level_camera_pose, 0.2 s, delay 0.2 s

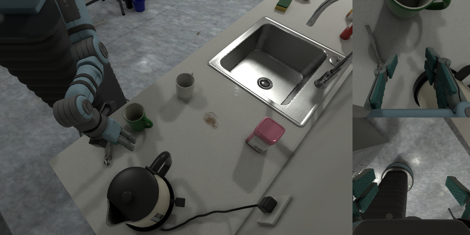R -777 441 129, 0 100 0, -100 0 0, 120. L -179 567 208, 20 98 4, 96 -19 -19, 52. Camera 658, 0 88 47, 100 0 0
R306610282500600500400500500120 L455642302520598504596481481052

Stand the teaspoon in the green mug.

L443648308500600502600500500052
